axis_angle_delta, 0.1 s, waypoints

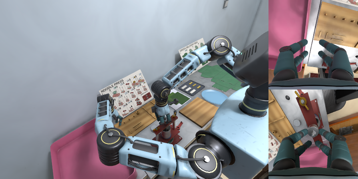R 346 121 244, 0 0 -100, -94 34 0, 25, tips 18 -20 132, 19 21 131, -19 13 129, -19 -12 129. L 565 330 175, 0 0 -100, 18 -98 0, 28, tips 18 22 131, 19 -22 131, -19 -23 131, -19 23 131. Base. Camera 11 429 832, 70 -37 -61, -57 -80 -17

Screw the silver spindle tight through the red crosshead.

right position: 0.9 -0.8 0.0; rotation: 0.00 0.00 -1.00 38.5; gripper: 0.9; thumb: 0.0 0.6 -0.1; index: 0.0 -0.7 -0.2; middle: 0.0 0.1 0.1; ring: 0.0 -0.2 0.1
left position: 0.0 -0.1 0.0; rotation: 0.24 0.96 -0.12 0.5; gripper: 2.9; thumb: 0.0 0.0 0.0; index: 0.0 0.0 0.0; middle: 0.0 0.0 0.0; ring: 0.0 0.0 0.0
base: 0.0 0.0 0.0
